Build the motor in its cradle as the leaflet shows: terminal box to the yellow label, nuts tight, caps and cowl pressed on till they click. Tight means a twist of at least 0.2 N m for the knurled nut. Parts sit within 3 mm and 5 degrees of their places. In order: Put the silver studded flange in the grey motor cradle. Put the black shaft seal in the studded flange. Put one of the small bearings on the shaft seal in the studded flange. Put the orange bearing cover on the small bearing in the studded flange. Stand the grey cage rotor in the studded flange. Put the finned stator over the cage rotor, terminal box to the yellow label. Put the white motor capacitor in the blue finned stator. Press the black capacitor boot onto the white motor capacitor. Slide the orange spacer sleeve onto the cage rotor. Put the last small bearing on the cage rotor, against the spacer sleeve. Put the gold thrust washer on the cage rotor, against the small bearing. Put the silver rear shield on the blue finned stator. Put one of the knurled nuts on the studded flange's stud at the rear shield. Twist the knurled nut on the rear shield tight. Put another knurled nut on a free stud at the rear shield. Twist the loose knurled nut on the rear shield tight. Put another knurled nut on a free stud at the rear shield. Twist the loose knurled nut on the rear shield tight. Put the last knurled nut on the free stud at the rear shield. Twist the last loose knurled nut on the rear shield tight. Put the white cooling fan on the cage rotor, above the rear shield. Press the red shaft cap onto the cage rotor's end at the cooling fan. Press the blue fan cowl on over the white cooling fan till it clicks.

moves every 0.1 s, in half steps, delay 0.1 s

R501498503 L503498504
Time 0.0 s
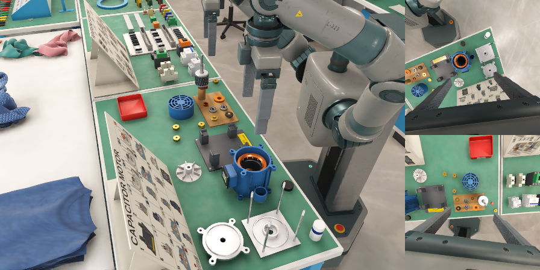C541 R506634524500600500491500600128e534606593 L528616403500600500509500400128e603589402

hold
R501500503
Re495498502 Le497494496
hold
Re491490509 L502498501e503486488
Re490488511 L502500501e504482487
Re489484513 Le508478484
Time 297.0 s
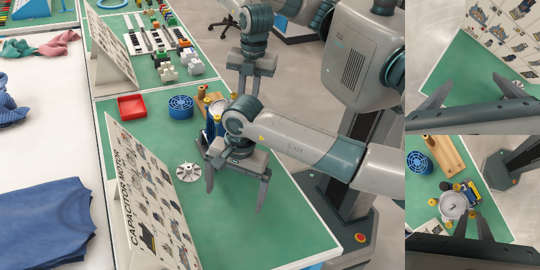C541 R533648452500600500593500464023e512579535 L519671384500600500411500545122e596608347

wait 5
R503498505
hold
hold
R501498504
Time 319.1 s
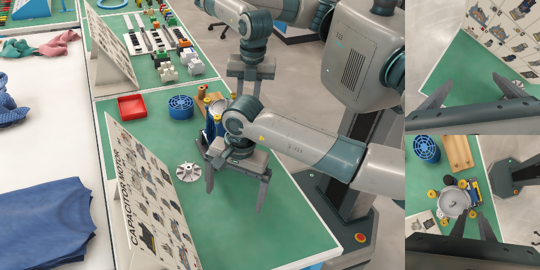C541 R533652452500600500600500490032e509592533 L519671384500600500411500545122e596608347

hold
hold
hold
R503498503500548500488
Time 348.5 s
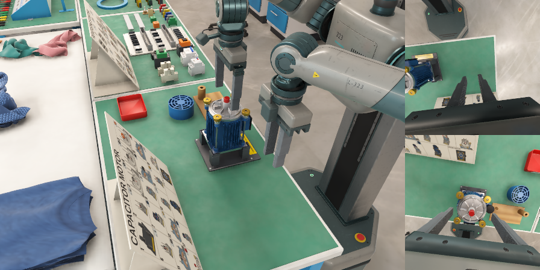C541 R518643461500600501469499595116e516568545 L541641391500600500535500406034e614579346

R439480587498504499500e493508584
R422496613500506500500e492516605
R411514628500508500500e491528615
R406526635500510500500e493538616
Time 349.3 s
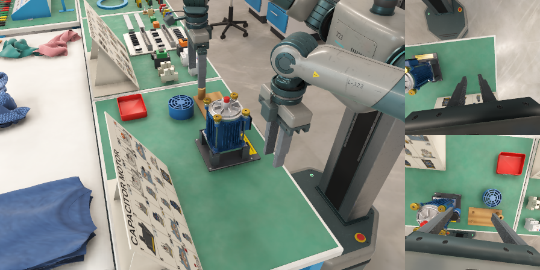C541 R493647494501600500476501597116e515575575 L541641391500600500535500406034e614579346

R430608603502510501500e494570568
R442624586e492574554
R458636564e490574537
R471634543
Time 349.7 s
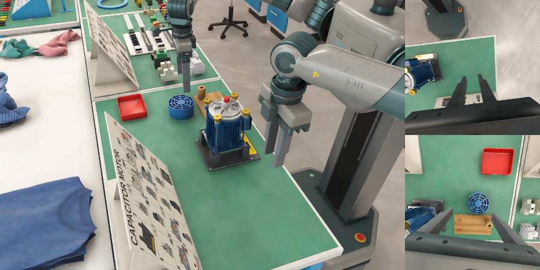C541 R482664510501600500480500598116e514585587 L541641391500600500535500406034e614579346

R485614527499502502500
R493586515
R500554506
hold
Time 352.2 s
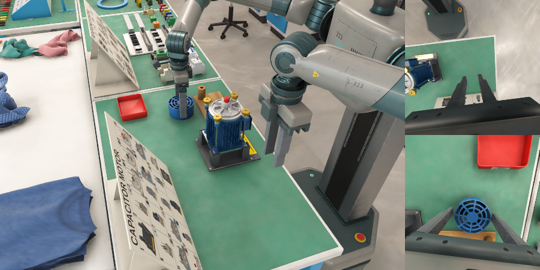C541 R479693514500600500481500598116e511601589 L541641391500600500535500406034e614579346

R502498501500500500460
R502498501500500500460
R502498501500500500460
R502498501500500500490
R502498501500500500490
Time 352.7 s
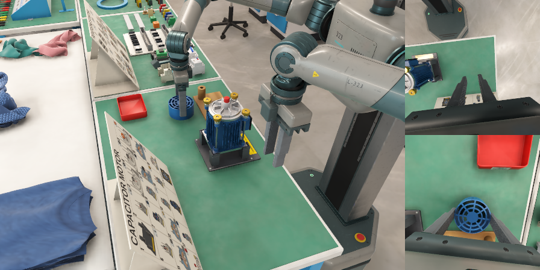C541 R479693514500600500481500598098e511601589 L541641391500600500535500406034e614579346

R502498501500500500490
R502494501
R502476501
R502450501
R505412497
R509376491
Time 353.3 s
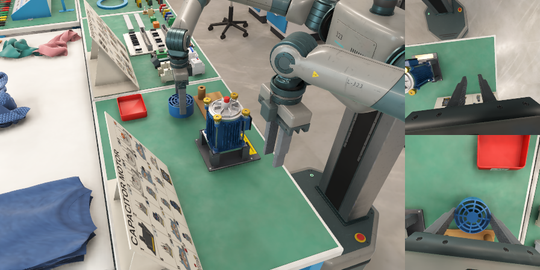C541 R480690514500600500481500598098e511600590 L541641391500600500535500406034e614579346

R517348480500498500500e514426490
R525332468e514416477
R540332450502494501500e513412462
R552338433502492501500e511414447
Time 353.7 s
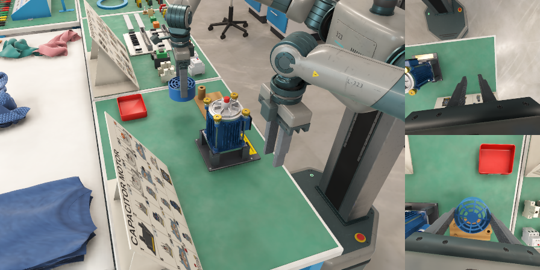C541 R482667511500600500481500598098e514590590 L541641391500600500535500406034e614579346

R565354414500490500500e509420429
R577372397501490498500e508424414
R588394382501488498500e505432398
R598414370500488500500e505440386
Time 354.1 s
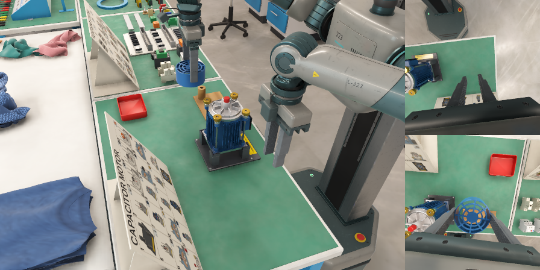C541 R491644497500600500476500597098e515576581 L541641391500600500535500406034e614579346

R603434364500488500500e508446376
R606448360500490500500e510456370
R601466367498490499500e511466373
R593484379e512478382
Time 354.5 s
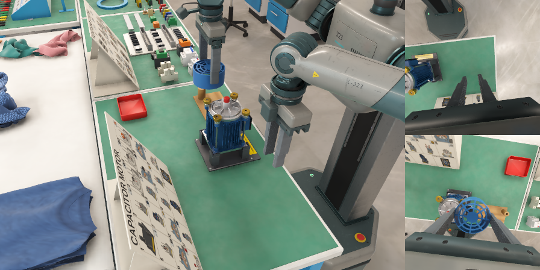C541 R507634475500600501470499595098e517567562 L541641391500600500535500406034e614579346

R571510408e505496409
R548532438498498499500e499510434
R526550467e489524463
R513558487e485528480
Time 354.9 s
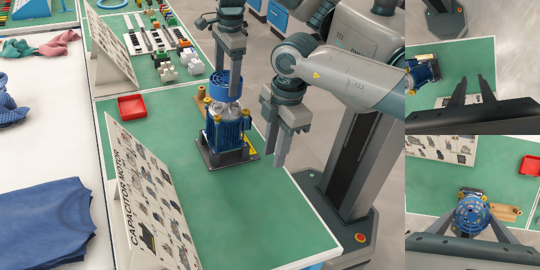C541 R517636461500600501468499595098e518564546 L541641390500600500535500406034e614579346

R507546498e489524490
hold
R503510503
hold
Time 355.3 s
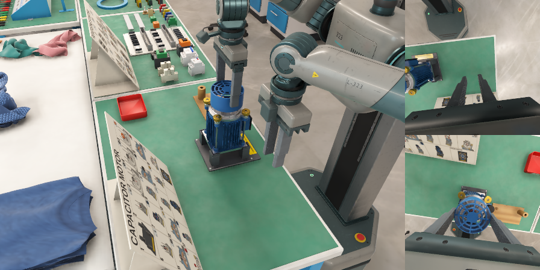C541 R518643459500600500467500595098e516567544 L541641391500600500535500406034e614579346

R501500503
hold
hold
hold
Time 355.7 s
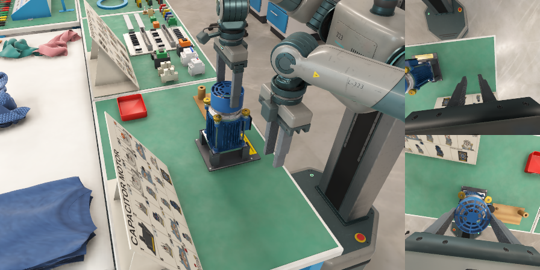C541 R518643459500600500467500595098e516567544 L541641391500600500535500406034e614579346

hold
hold
hold
R503498505
hold
hold
R501498504
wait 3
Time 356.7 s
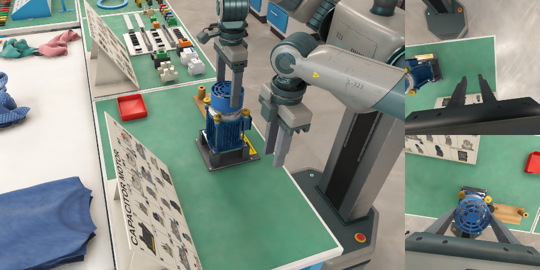C541 R518643460500600500467500595098e516567544 L541641391500600500535500406034e614579346

R501500503
R501502503
R501506503
R501510504
R501512504
R501512503
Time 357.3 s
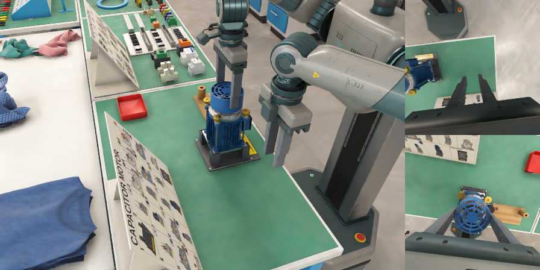C541 R518644460500600500467500595098e516568544 L541641391500600500535500406034e614579346

R501512503
R501510503
R501512503
R501512503
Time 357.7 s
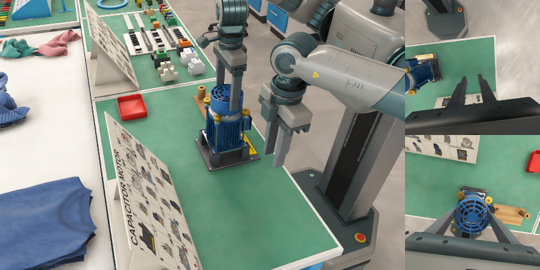C541 R518646460500600500467500595098e515569544 L541641391500600500535500406034e614579346

R501512503
R501512503
R503512503
R503512503
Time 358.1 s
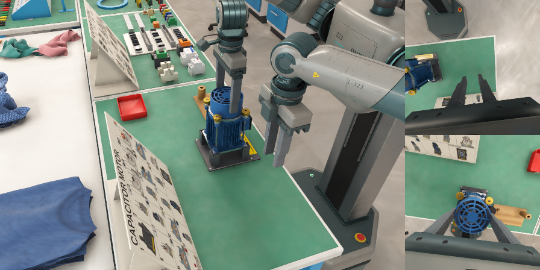C541 R518648460500600500467500595098e515570544 L541641391500600500535500406034e614579346

R503516503
R503518503
R501498503
hold
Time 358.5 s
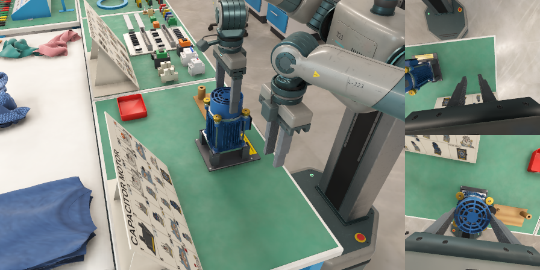C541 R518649460500600500467500595098e515571544 L542641391500600500535500406034e614579346

hold
R501498503500500500500
hold
hold
R503498503500500500515
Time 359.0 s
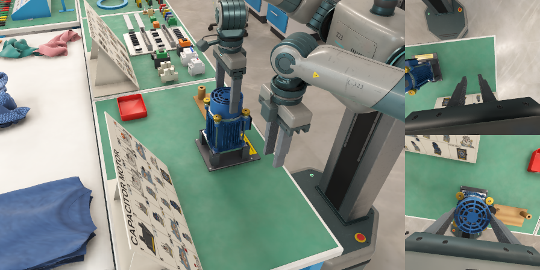C541 R518649460500600500467500595098e515571544 L541641391500600500535500406034e614579346

hold
hold
R501494503
R501490503
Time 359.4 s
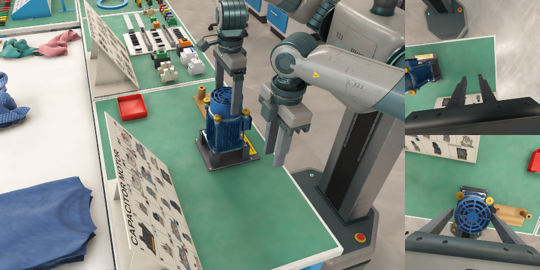C541 R518648460500600500467500595113e515571544 L541641391500600500535500406034e614579346

R501472503
R501452504
R500418506
R498392512e525454508
